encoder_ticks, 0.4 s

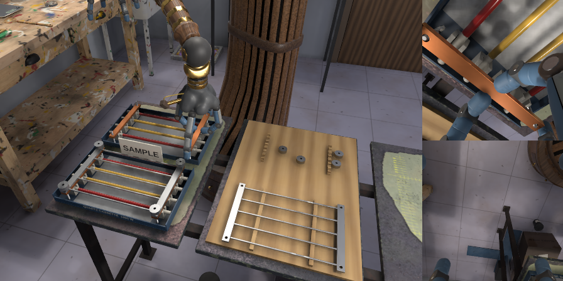R joints 84 65 -101 133 64 -100 -41, 462 -353 236, 0 0 -100, 0 100 0, 195, tips 0 -110 179, 109 0 179, 0 109 179, -109 0 179. L joints -37 76 124 106 -64 -63 45, 551 350 48, 0 -1 -100, 56 -83 1, 12, tips 0 16 161, 116 0 177, 1 -15 161, -116 0 177. Torso joints 490. Camera 1049 1027 730, -48 -59 -65, -77 63 -1
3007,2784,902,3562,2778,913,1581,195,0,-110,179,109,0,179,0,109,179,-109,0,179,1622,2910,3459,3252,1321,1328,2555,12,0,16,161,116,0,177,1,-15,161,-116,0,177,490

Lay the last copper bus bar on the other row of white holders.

3007,2784,903,3562,2779,912,1581,195,0,-110,179,109,0,179,0,109,179,-109,0,179,1627,2904,3469,3239,1327,1341,2555,0,0,1,149,117,0,177,0,9,140,-116,0,177,489
